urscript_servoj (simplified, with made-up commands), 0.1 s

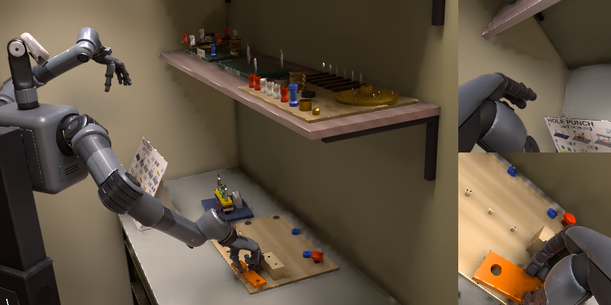R joints -52 61 2 103 7 -25 77, 275 -598 856, 2 0 -100, 78 -62 1, 23, tips 15 28 123, 25 64 124, 6 69 124, -13 40 62. L joints 82 58 -44 117 71 -102 69, 555 87 1357, 0 0 -100, -100 0 0, 96, tips 17 13 122, 29 -106 123, 6 -107 125, -18 -107 121. Torso joints 783. Base. Camera -1046 -1359 1779, 81 49 -33, 49 -87 -7
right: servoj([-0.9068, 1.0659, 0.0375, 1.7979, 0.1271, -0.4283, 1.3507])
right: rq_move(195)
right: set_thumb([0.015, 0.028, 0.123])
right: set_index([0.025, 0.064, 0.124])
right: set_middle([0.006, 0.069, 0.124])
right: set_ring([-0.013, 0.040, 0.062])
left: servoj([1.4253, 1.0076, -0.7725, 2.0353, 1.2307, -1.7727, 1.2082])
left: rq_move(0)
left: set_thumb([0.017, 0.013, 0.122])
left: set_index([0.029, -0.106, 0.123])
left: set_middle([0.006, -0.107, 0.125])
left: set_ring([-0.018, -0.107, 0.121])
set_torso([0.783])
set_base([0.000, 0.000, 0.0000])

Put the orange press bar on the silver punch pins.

right: servoj([-0.9658, 1.0988, 0.0955, 1.8767, 0.1538, -0.4699, 1.3640])
right: rq_move(235)
right: set_thumb([0.021, 0.061, 0.108])
right: set_index([0.024, 0.049, 0.118])
right: set_middle([0.006, 0.052, 0.117])
right: set_ring([-0.013, 0.040, 0.060])
left: servoj([1.4230, 1.0114, -0.7698, 2.0377, 1.2323, -1.7719, 1.2072])
set_base([0.000, 0.000, -0.0001])
